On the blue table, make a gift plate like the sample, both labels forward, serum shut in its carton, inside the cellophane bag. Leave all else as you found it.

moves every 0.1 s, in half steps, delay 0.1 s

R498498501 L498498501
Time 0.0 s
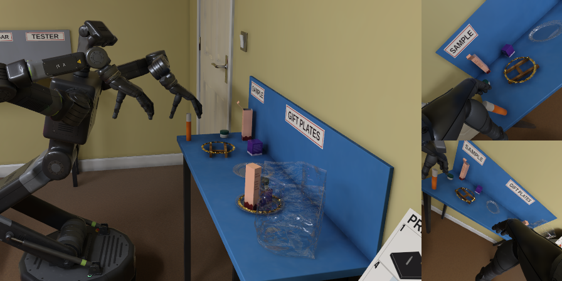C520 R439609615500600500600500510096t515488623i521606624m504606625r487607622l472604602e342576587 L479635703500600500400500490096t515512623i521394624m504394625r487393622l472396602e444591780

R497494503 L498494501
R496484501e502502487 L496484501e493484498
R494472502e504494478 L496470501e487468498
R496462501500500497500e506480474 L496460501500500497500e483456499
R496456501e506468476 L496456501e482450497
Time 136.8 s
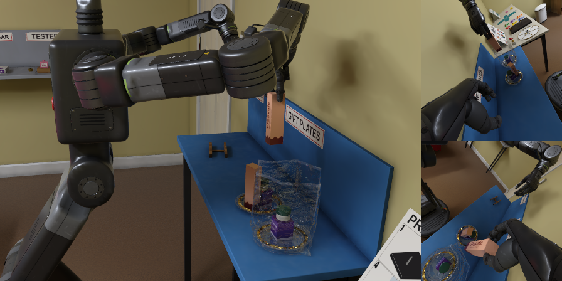C520 R547573534515598487472517595024t515525624i523565626m507565626r490542557l478541552e516539449 L525578632500600500447500585041t515481624i524425626m506425625r490459566l478461559e444554673

R522510394498508501500
R522512397498508501500
R519510409500508500500
R515508429500506500500
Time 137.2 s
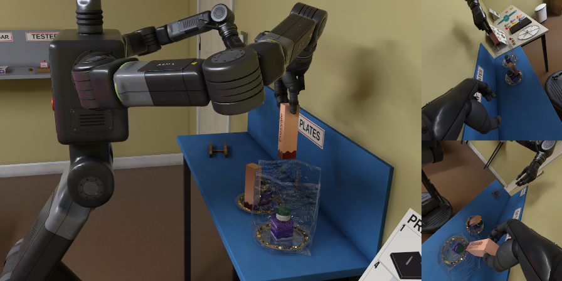C520 R552575515514598486477517596024t515525624i523565626m507565626r490542557l478541552e510542439 L525579632500600500447500585041t515481624i524425626m506425625r490459566l478461559e444554673

R509502461
R501500486t501508499i500496499m499495498r500501500
hold
hold
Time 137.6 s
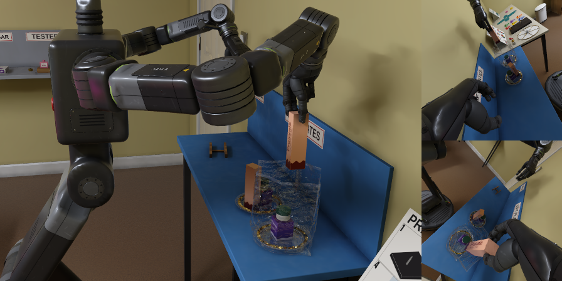C520 R554576505514598486480517596024t515525624i524565626m507565626r490542557l478541552e507544434 L525578631500600500447500585041t515481624i524425626m506425625r490459566l478461559e444554673

R497498500499500498500
hold
hold
R498518501501500502500e497502497
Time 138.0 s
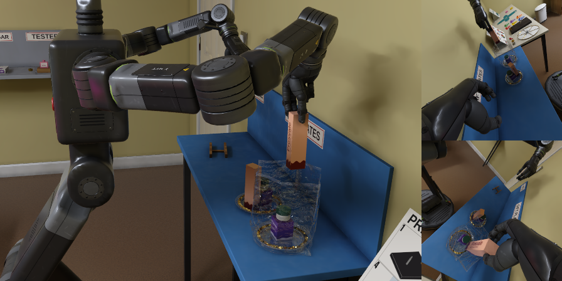C520 R554576505514598485480518596024t515525625i524565626m506565625r490542557l478541552e507544434 L525579632500600500447500585041t515481624i524425626m506425625r490459566l478461559e444554673

R498542501503500503500
R498562501
R499570498
R499574498
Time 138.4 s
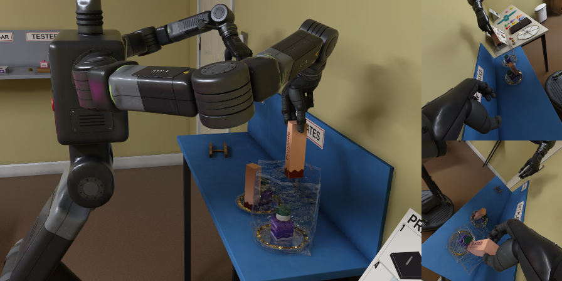C520 R554584506513598486480516596024t515525625i524565626m506565625r490542557l478541552e506547433 L525579632500600500447500585041t515481624i524425626m506425625r490459566l478461559e445554673

R499576498
R497574500e495526494
R497574500e496522495
R497574500e500520500
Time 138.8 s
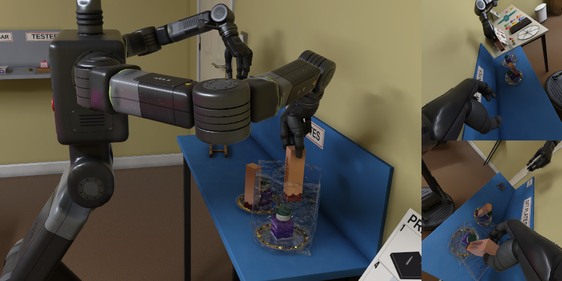C520 R554600505513598486480516597024t515525625i524565626m506565625r490542557l478541552e506553432 L525578632500600500447500585041t515481624i524425626m506425625r490459566l478461559e444554673

R497576500
R497570500
R499568498
R499562498
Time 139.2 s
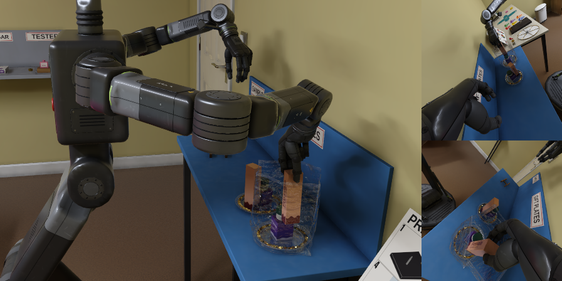C520 R554616506513598486480516597024t515525625i524565626m506565625r490542557l478541552e506558432 L525578632500600500447500585041t515481624i524425626m506425625r490459566l478461559e445554673

R499554498
R497540500
R497524500
R497516500
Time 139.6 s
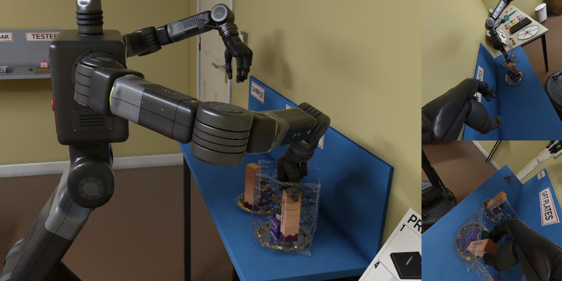C520 R554628505513598486480516596024t515525625i524565626m506565625r490542557l478541552e506563433 L525579632500600500447500585041t515481624i524425626m506425625r490459566l478461559e445554673

R499514498
R499508498
R499502498
hold
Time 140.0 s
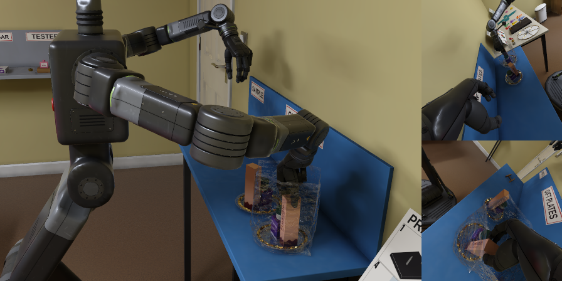C520 R554631505513598486480516597024t515525625i524565626m506565625r490542557l478541552e506565433 L525579632500600500447500585041t515481624i524425626m506425625r490459566l478461559e445554673

hold
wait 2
Rt501507498m500497498
Rt500503499i500498499m500498499
Rt500499500i500501500m500501500
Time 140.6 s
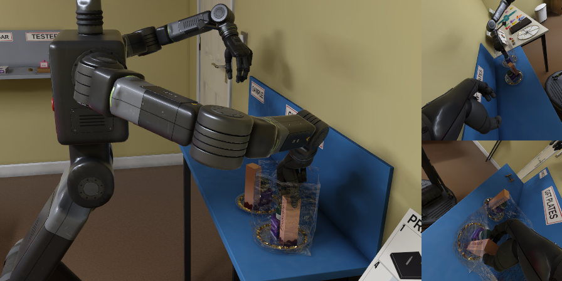C520 R554631505513598486480516597025t515525625i524565626m506565625r490542557l478541552e506565433 L525579632500600500447500585041t515481624i524425626m506425625r490459566l478461559e445554673

hold
Rt500499500i500502500m500502500
Rt500498500i500503500m500502500
Rt500496500i500504500m500504500
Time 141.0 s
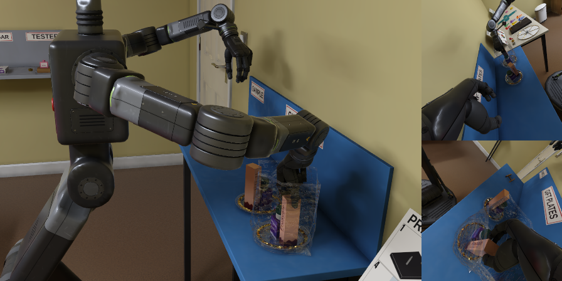C520 R554631505513598486480516597028t515523625i524567626m506567625r490542557l478541552e506565433 L525579632500600500447500585041t515481624i524425626m506425625r490459566l478461559e445554673

Rt500496500i500507500m500506500r500498503l500499502
Rt500498500i500505500r500498504l501498503
Rr500499503l500499505
Rr500500502
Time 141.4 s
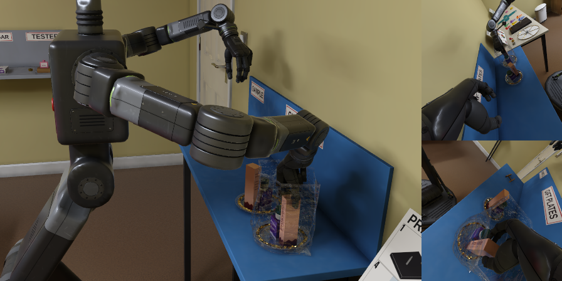C520 R554631505513598486480516597038t515520625i524573626m506572625r490541560l478540554e506565433 L525579632500600500447500585041t515481624i524425626m506425625r490459566l478461559e445554673

R497484500r500500502l500500503
R497464500r500500502
R502444499r500500502e499476496
R504434499r500500502l501500501e500472497
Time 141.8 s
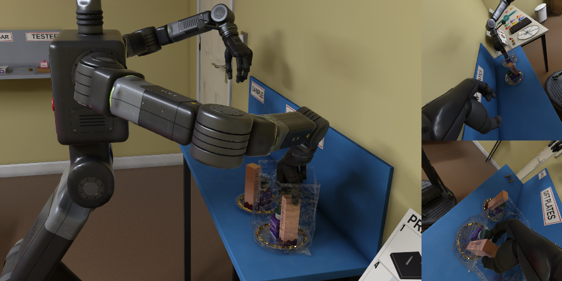C520 R554628506513598486480516597038t515520625i524573626m506573625r490541563l478539558e506564433 L525579632500600500447500585041t515481624i524425626m506425625r490459566l478461559e445554673

R500424500r500500502e499470496
R496414501r500500502e498470494
R494414500e499468496
R496426498e503472500
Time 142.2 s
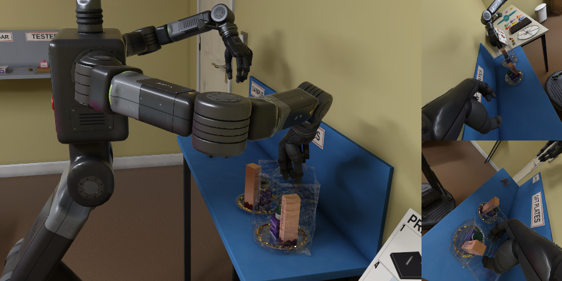C520 R554613506513598486480516597038t515520625i524573626m506573625r490541565l479539559e505557432 L525579632500600500447500585041t515481624i524425626m506425625r490459566l478461559e444554673

R497452500 Le500500500
hold
R500492500
hold
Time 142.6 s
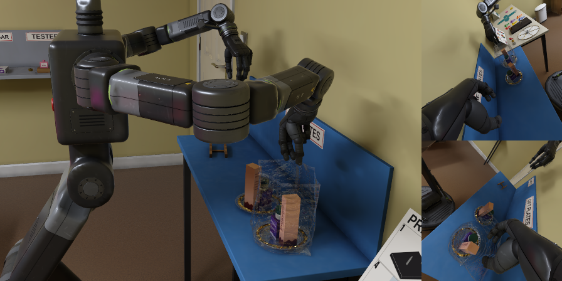C520 R554602506513598486480516597038t515520625i524573626m506573625r490541566l479539559e506552432 L525578632500600500447501585041t515481624i524425626m506425625r490459566l478461559e445554673

hold
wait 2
R497498500
hold
hold
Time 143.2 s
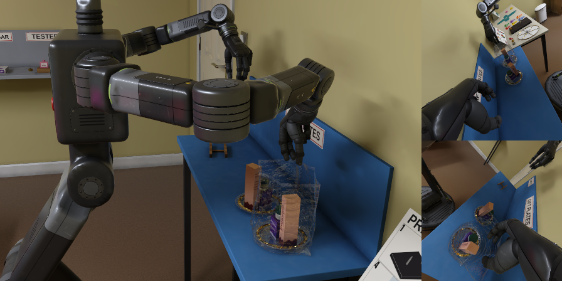C520 R554602506513598486480516597038t515520625i524573626m506573625r490541566l479539559e506552432 L525579632500600500447500585041t515481624i524425626m506425625r490459566l478461559e444554673

R473492502501500502500t500498500i500502500m500503500
R447484503503502503500
R432478503504502505500t500495500i500505500m500505500
R430478505504500505500t500498500i500502500m500502500
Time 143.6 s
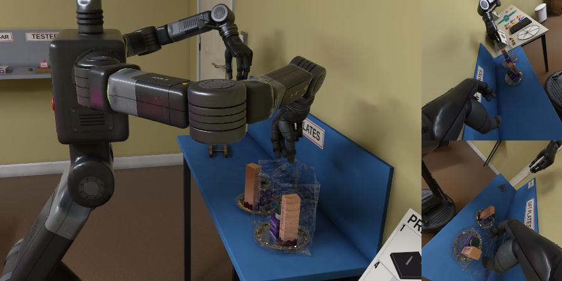C520 R547601506511598487480515597042t515518625i524575626m506575625r490541566l479539559e504552430 L525579632500600500447500585041t515481624i524425626m506425625r490459566l478461559e444554673

R430480505502500506500t500495500i500505500m500505500
R433480505502500506500t500499500i500501500m500501500
R433480505504500507500t500494500i500506500m500506500
R430480505504502507500t500498500i500502500m500501500
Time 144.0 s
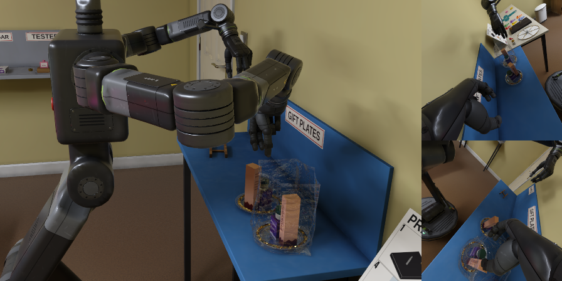C520 R533597507508599489479512597050t515515625i524579626m506579625r490541566l479539559e499552425 L525579632500600500447500585041t515481624i524425626m506425625r490459566l478461559e444554673

R430480505502502506500t500493500i500507500m500507500
R430478505502500506500t500498500i500501500m500502500
R434480504502500506500t500493500i500506500m500507500
R442482503502500506500
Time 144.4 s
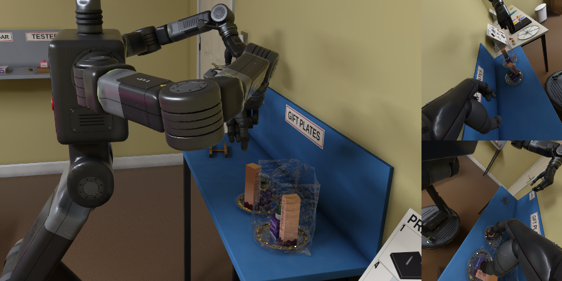C520 R519593508504600491480510597060t514509625i524584626m506585625r490541566l479539559e494551421 L525579632500600500447500585041t515481624i524425626m506425625r490459566l478461559e445554673

R463488503
R486494502501500502500i499502500
hold
hold
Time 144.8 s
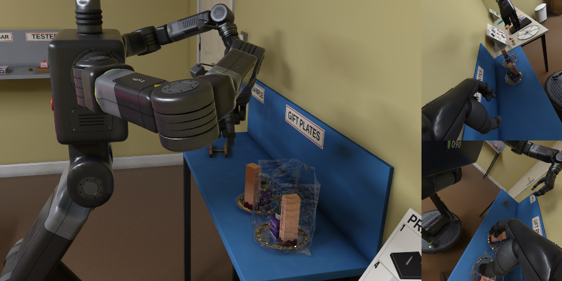C520 R512591509502600492480508598069t514505625i524589626m506589625r490541566l479539559e491551419 L525578632500600500447500585041t515481624i524425626m506425625r490459566l478461559e445554673

hold
R499500498
hold
R500500497
hold
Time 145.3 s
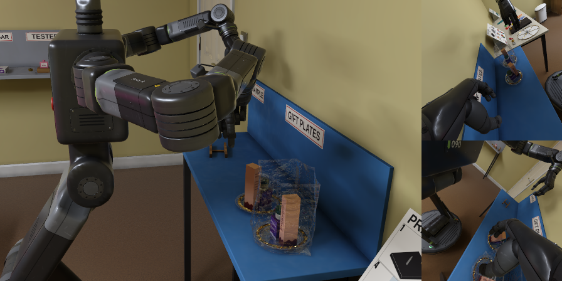C520 R513591509502600492480508598070t514505625i523589626m506589625r490541566l479539559e491551419 L525578632500600500447500585041t515481624i524425626m506425625r490459566l478461559e444554673

hold
hold
hold
hold
